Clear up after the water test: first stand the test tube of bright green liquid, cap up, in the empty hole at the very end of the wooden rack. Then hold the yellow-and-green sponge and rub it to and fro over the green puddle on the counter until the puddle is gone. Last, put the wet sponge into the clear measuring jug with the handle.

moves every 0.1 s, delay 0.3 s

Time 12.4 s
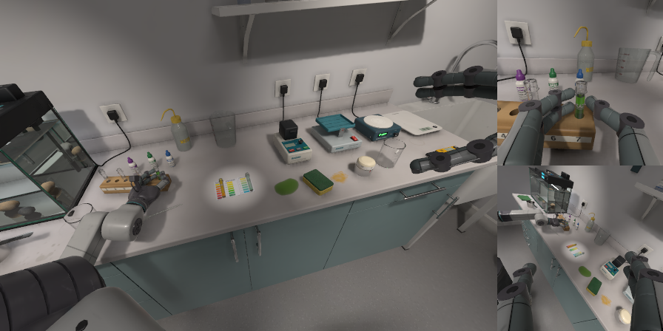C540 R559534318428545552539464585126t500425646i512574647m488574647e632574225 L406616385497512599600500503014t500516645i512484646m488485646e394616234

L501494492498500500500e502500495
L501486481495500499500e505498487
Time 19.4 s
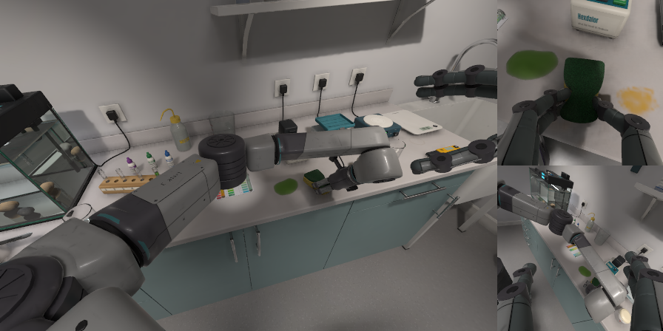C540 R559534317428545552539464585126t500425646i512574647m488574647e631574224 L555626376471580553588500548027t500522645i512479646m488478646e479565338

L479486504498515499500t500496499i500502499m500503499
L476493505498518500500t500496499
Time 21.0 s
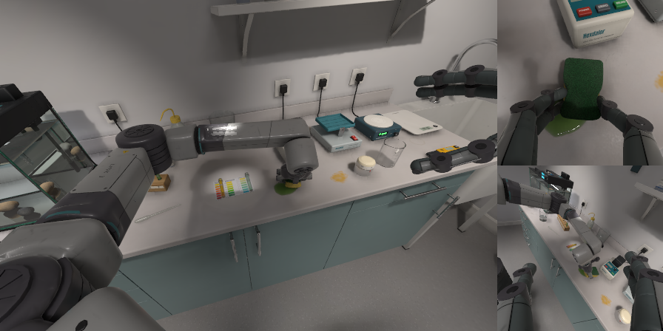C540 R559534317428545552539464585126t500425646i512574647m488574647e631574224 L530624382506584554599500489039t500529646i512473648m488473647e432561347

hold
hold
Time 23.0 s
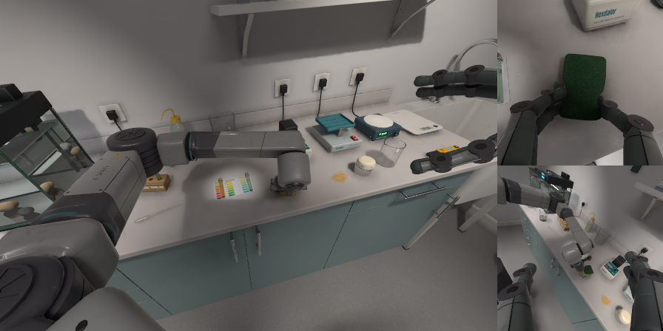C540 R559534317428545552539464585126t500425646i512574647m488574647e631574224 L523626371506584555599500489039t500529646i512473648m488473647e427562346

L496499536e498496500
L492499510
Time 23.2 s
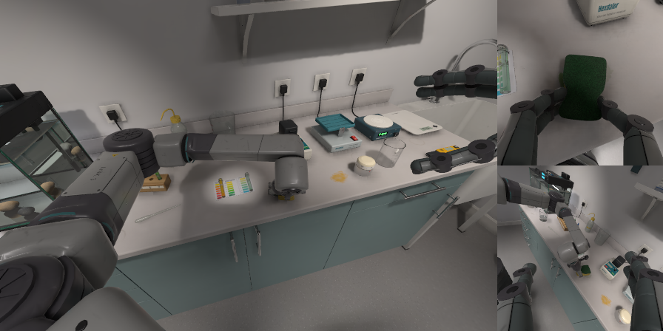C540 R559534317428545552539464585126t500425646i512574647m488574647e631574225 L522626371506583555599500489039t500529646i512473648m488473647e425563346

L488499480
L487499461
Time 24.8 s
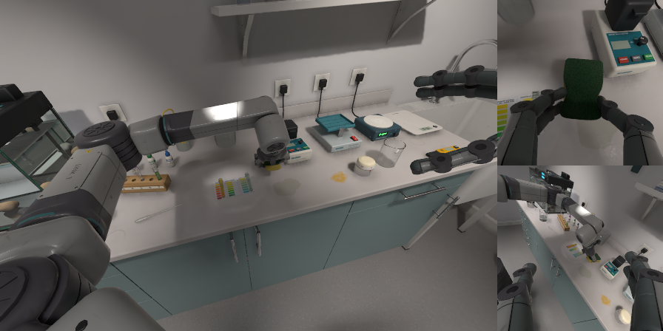C540 R559534317428545552539464585126t500425646i512574647m488574647e631574224 L511611392505583556600493502039t500529646i512473648m488473647e416556343

L497494502
hold
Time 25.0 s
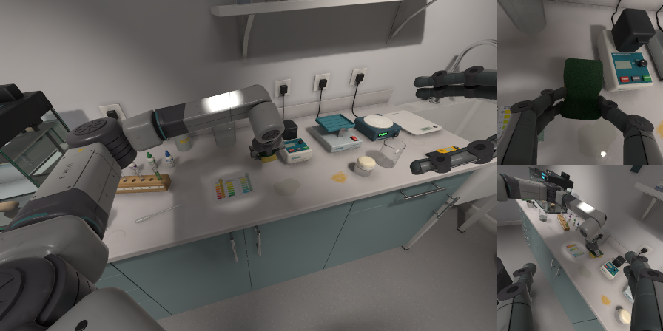C540 R559534317428545552539464585126t500425646i512574647m488574647e632574224 L507604398504582557599488511039t500529646i512473648m488473647e413554342

hold
L496491505500496498500
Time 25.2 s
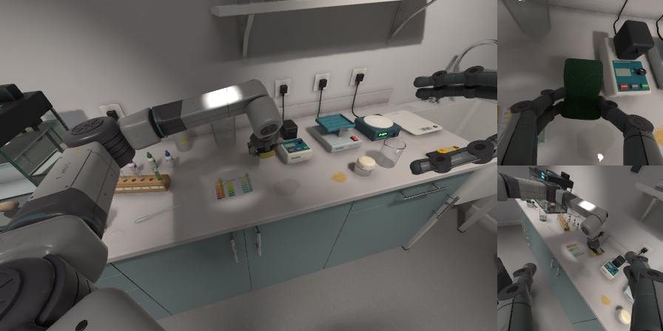C540 R559534317428545552539464585126t500425646i512574647m488574647e632574224 L506602399503582558598486514039t500529646i512473648m488473647e413554342

L491483513501492496500
L485476521502488494500
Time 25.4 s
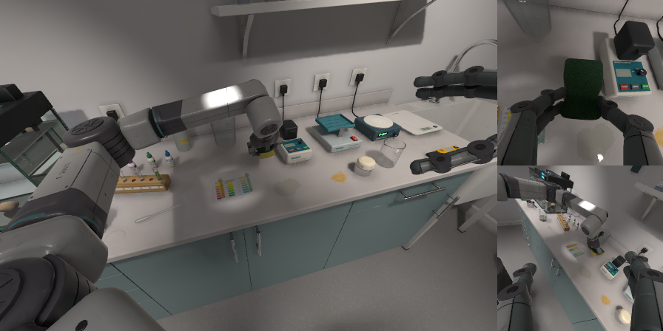C540 R559534317428545552539464585126t500425646i512574647m488574647e631574224 L506602400503582558598487514039t500529646i512473648m488473647e412554342

L482475525502485493500
L480475528502483492500
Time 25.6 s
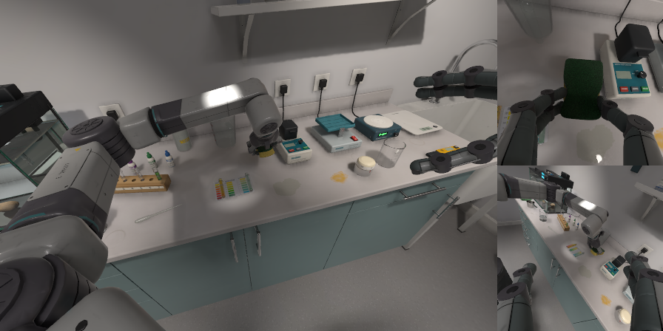C540 R559534317428545552539464585126t500425646i512574647m488574647e631574224 L505600401502582558597485518039t500529646i512473648m488473647e412553342

L480477528502483492500
L480481528502483492500
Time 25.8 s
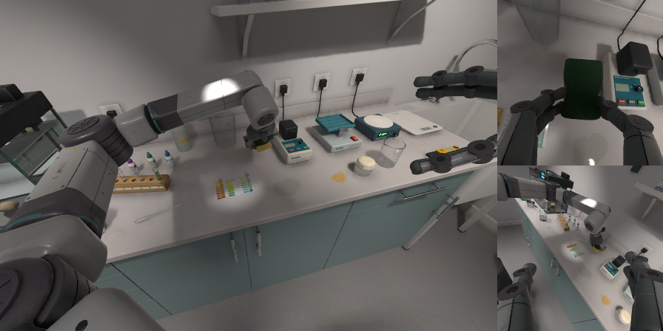C540 R559534317428545552539464585126t500425646i512574647m488574647e631574224 L501595406501581559595480526039t500529646i512473648m488473647e412553342

L481483528502483492500
L481486527502483492500
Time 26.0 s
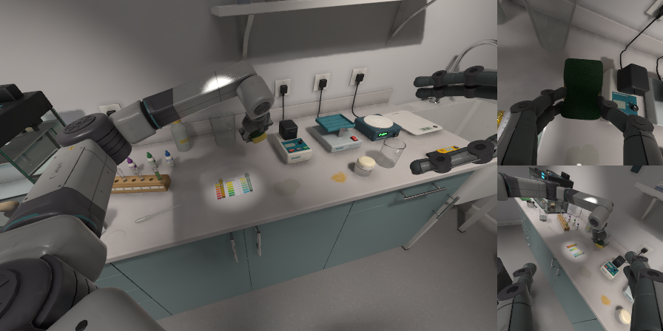C540 R559534317428545552539464585126t500425646i512574647m488574647e632574224 L498591410499580560591476534039t500529646i512473648m488473647e411552342

L481487527502483492500
L481488527503482492500
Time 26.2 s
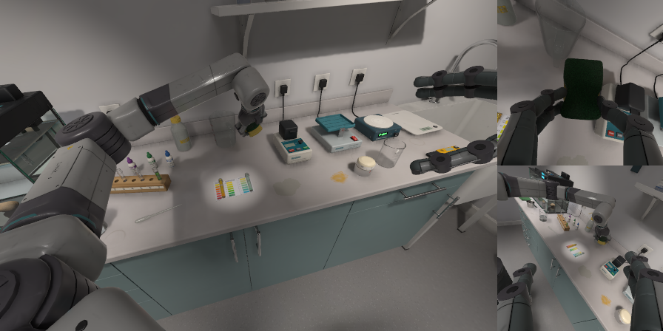C540 R559534317428545552539464585126t500425646i512574647m488574647e631574224 L494588416496580560585471544039t500529646i512473648m488473647e411551342

L481490527503483492500
L482491526502483492500
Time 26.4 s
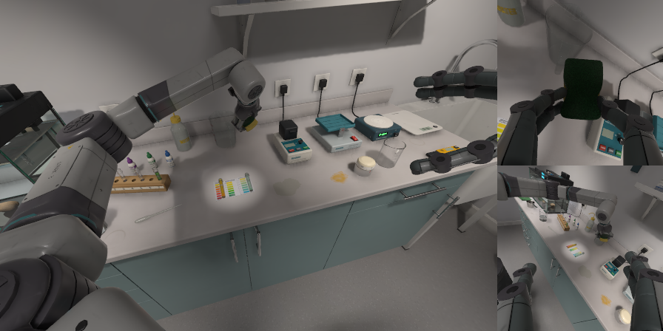C540 R559534317428545552539464585126t500425646i512574647m488574647e631574224 L490585422493579561577465554039t500529646i512473648m488473647e412551342

L481492528502483492500
L481492527503483492500
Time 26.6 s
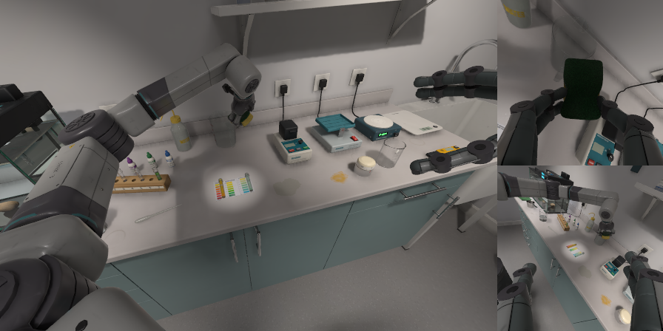C540 R559534317428545552539464585126t500425646i512574647m488574647e632574224 L485583429489579561565459564039t500529646i512473648m488473647e413550342

L481494527503483492500
L481494527503483492500
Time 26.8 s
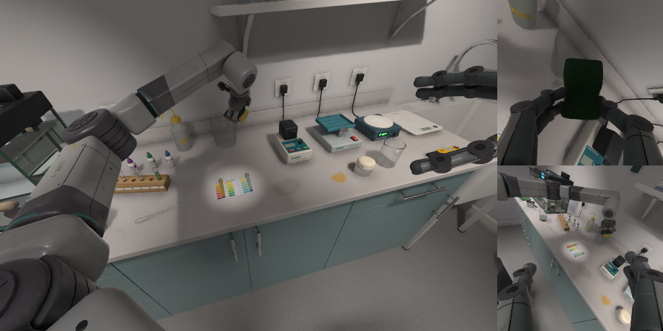C540 R559534317428545552539464585126t500425646i512574647m488574647e632574224 L482582434487579560557456569039t500529646i512473648m488473647e414550343

L481495527502483492500
L481495527502483492500
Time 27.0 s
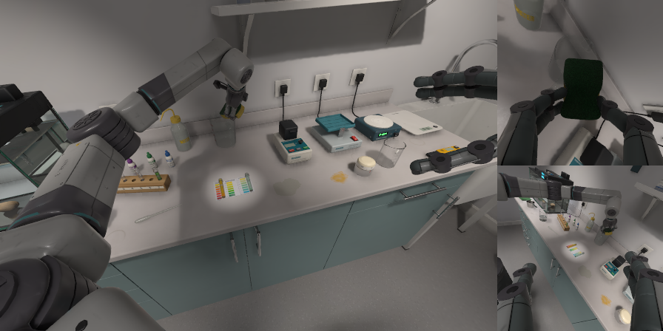C540 R559534317428545552539464585126t500425646i512574647m488574647e632574224 L477580441484579560543451576039t500529646i512473648m488473647e416550343

L482496526502484493500
L486497521502487494500
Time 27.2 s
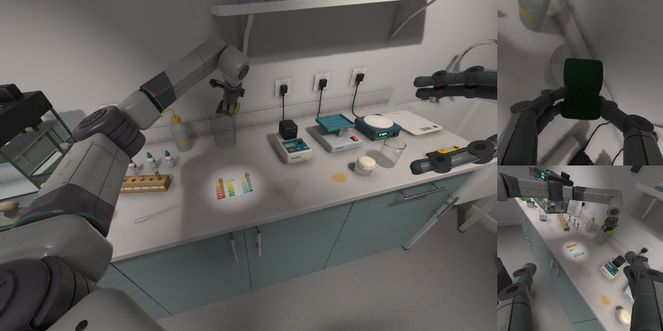C540 R559534317428545552539464585126t500425646i512574647m488574647e632574224 L473580447481579559530448580039t500529646i512473648m488473647e419549344

L490498513502491496500
L495497506
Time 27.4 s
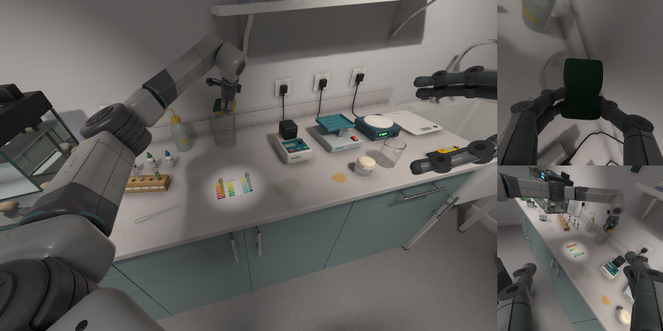C540 R559534317428545552539464585126t500425646i512574647m488574647e632574224 L469579453479579557517446582039t500529646i512473648m488473647e423548345

hold
hold
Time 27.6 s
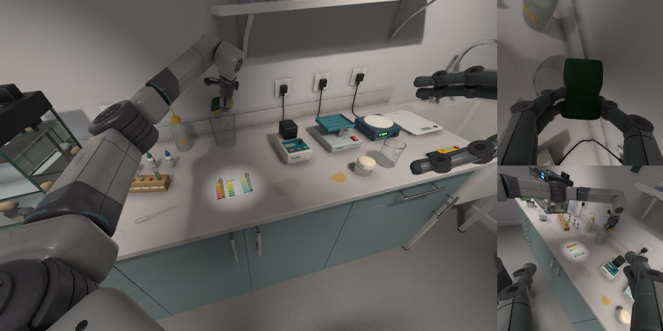C540 R559534317428545552539464585126t500425646i512574647m488574647e632574224 L467579456477580556510445583039t500529646i512473648m488473647e427548346

hold
L499499498
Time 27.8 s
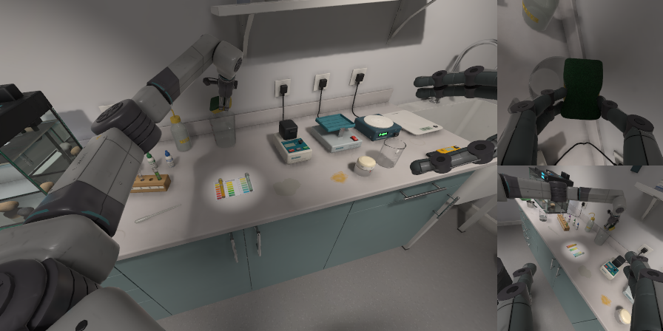C540 R559534317428545552539464585126t500425646i512574647m488574647e631574224 L465579458476580556505444583039t500529646i512473648m488473647e429547346

hold
L499499498499500498500
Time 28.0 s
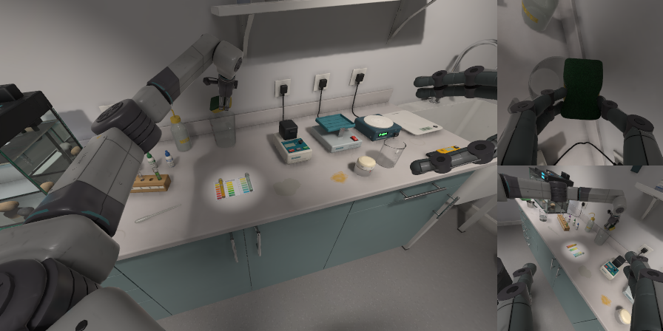C540 R559534317428545552539464585126t500425646i512574647m488574647e632574224 L465579458476579556506444582039t500529646i512473648m488473647e429547346

L500500498497500494500
L498502498495500490500
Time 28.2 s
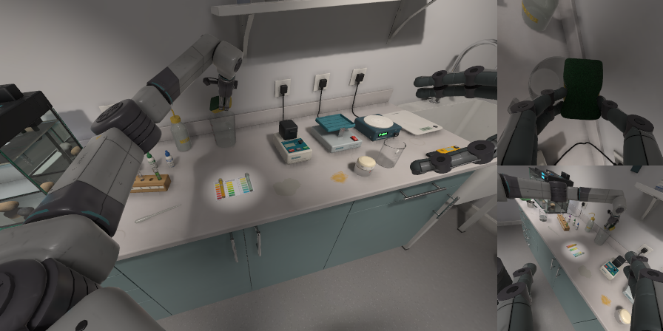C540 R559534317428545552539464585126t500425646i512574647m488574647e632574224 L465579458476579556506443582039t500529646i512473648m488473647e429547346

L498504498494500486500
L496507498493500484500
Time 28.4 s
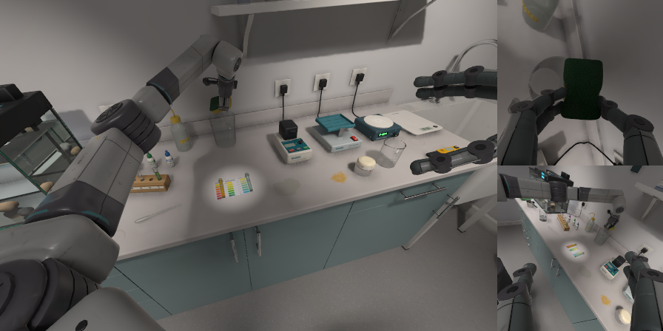C540 R559534317428545552539464585126t500425646i512574647m488574647e631574224 L465579458478580555505444583039t500529646i512473648m488473647e429547346

L497510498493501484500
L498512498494501487500
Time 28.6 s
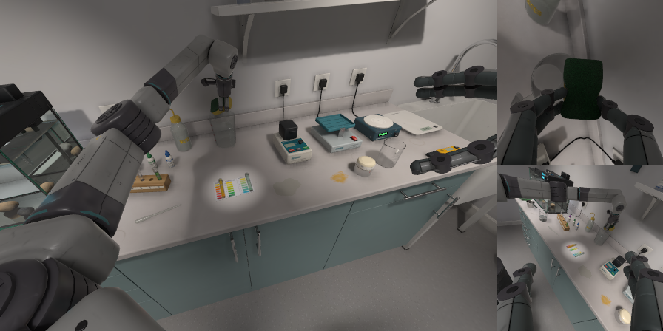C540 R559534317428545552539464585126t500425646i512574647m488574647e631574224 L465580458484584552500447585039t500529646i512473648m488473647e428547346

L499515498497500492500
L500514497498500496500
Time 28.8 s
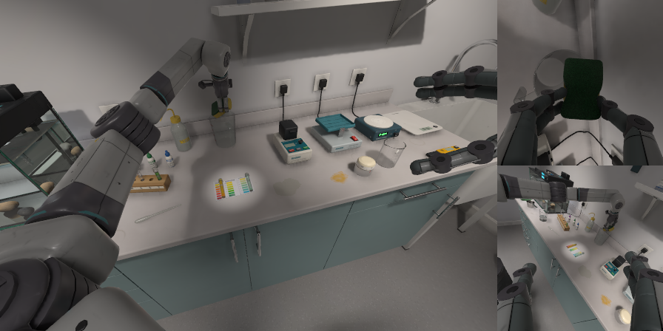C540 R559534317428545552539464585126t500425646i512574647m488574647e631574224 L465581458492587549496451587039t500529646i512473648m488473647e428548346

L500506498
hold
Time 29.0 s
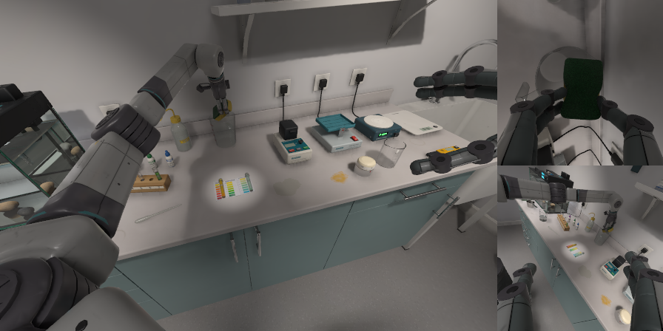C540 R559534317428545552539464585126t500425646i512574647m488574647e632574224 L465584458501589545492455589039t500529646i512473648m488473647e427550346

hold
L500498497
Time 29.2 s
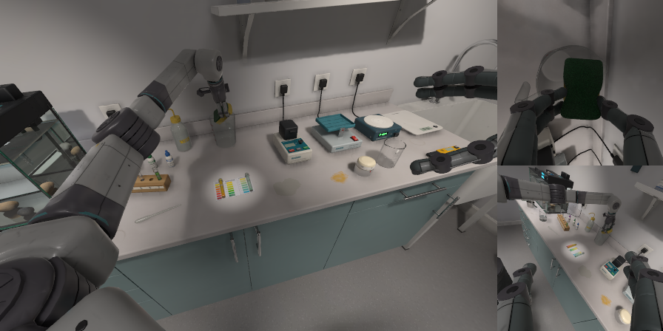C540 R559534317428545552539464585126t500425646i512574647m488574647e632574224 L464588458504590543490457590039t500529646i512473648m488473647e427552346

hold
hold
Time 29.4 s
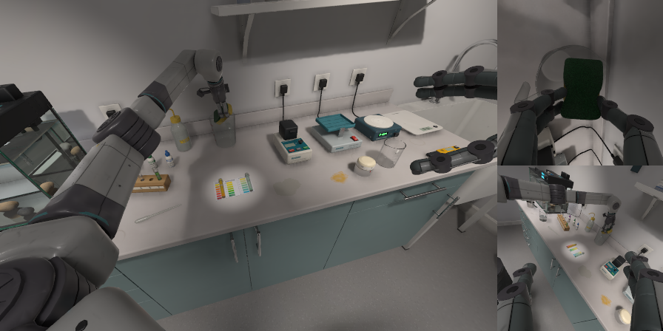C540 R559534317428545552539464585126t500425646i512574647m488574647e632574224 L464588458504590543490457590039t500529646i512473648m488473647e427552346

Lt500496499i500503499m500503500
Lt500502499i500497499m500497500
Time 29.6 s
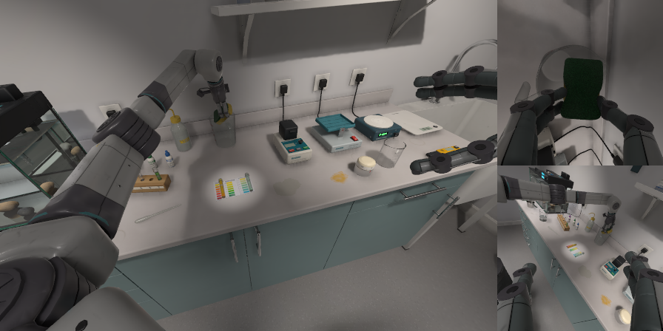C540 R559534317428545552539464585126t500425646i512574647m488574647e632574224 L464588458504590543490457590039t500529646i512473648m488473647e427552346

Lt500509499i500489499m500490499
Lt500510499i500488499m500489499
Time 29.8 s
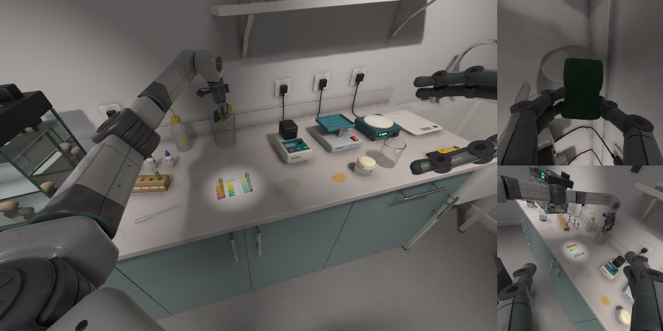C540 R559534317428545552539464585126t500425646i512574647m488574647e632574224 L464589458504590543490457590039t500529646i512473648m488473647e427552346

Lt500509499i500489499m500491499
Lt500506499i500493499m500494499
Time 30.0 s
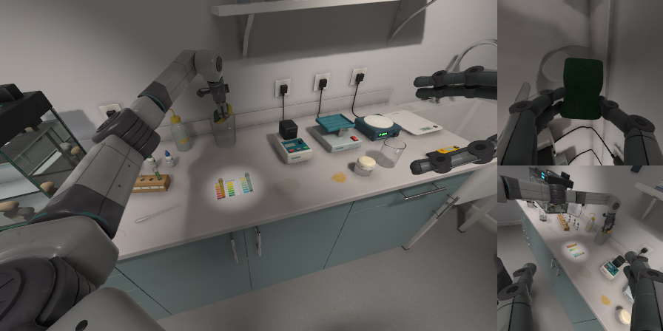C540 R559534317428545552539464585126t500425646i512574647m488574647e632574224 L464589458504590543490457590045t500532646i512471647m488470648e426552346

Lt500502500i500498500m500497500
Lm500499500
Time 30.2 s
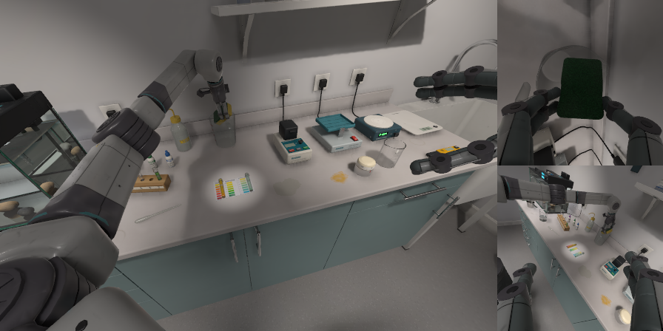C540 R559534317428545552539464585126t500425646i512574647m488574647e632574224 L464589458504590543490457590059t500539646i512463647m488462647e426552346

L500492495502500500500t500498500m500501500
L499483491504500500500i500501500
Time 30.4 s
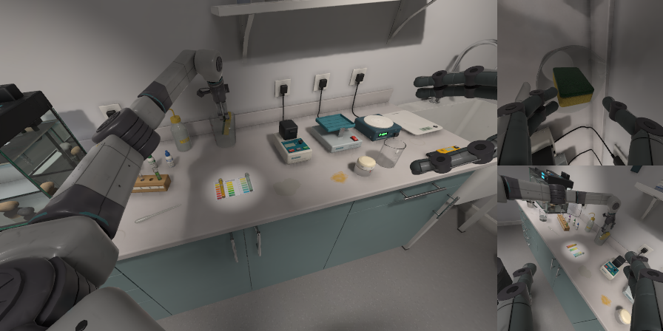C540 R559534317428545552539464585126t500425646i512574647m488574647e632574224 L464589458504590543490457590067t500543645i512459646m488459646e426552346

L498479479505500499500t500499500
L496482463505500499500
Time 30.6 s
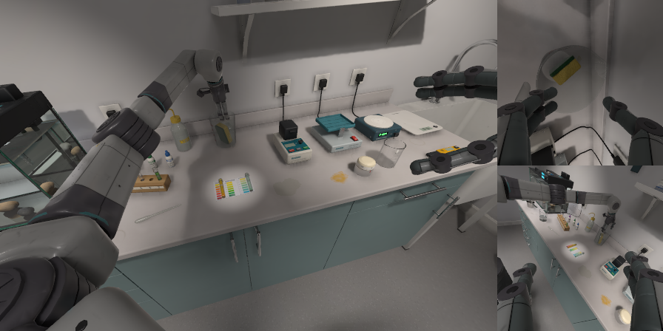C540 R559534317428545552539464585126t500425646i512574647m488574647e632574224 L464589458504590543490457590067t500543645i512459647m488458646e426552346

L495488452504500500500
L495492448503500500500
